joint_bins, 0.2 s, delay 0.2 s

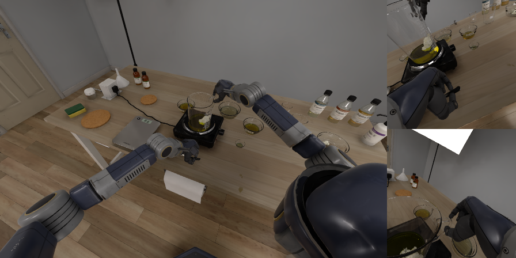R joints 67 64 -73 87 44 -43 39, 644 -364 201, 46 19 -87, 87 -28 40, 11, tips 15 28 124, 15 65 125, 6 43 74, -10 41 66, -22 39 59. L joints 1 57 -78 71 55 -49 28, 462 -186 37, -21 -22 -95, -71 70 0, 1, tips 18 -34 107, 19 -55 109, 6 -45 67, -9 -41 60, -21 -40 54. Torso joints 670. Camera 109 -32 632, 64 -26 -72, -38 -92 0

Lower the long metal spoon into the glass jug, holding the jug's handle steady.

128 128 128 128 128 128 128 8 128 130 128 129 126 128 128 128 128 128 128 128 128 128 128 134 124 143 122 161 123 107 1 128 128 128 128 128 128 128 128 128 128 128 128 128 128 128 128
